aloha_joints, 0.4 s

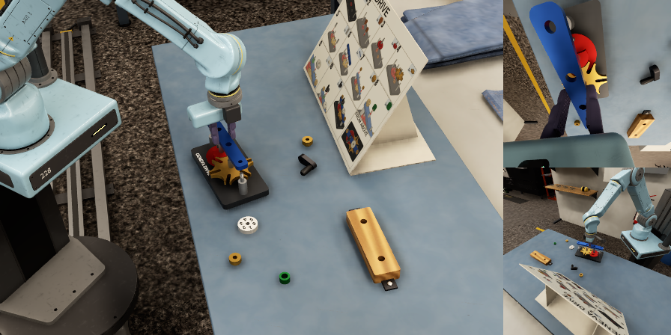R joints -7 38 13 95 -25 57 42, 580 146 107, -1 0 -100, 54 84 0, 25. Torso joints 536. Camera 1344 -786 1064, -46 60 -66, 83 56 -7
[-0.123, 0.658, 0.224, 1.659, -0.444, 0.995, 0.726, 0.35, 0.536]

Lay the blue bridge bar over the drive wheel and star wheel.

[-0.117, 0.661, 0.234, 1.660, -0.454, 0.991, 0.738, 0.00, 0.536]
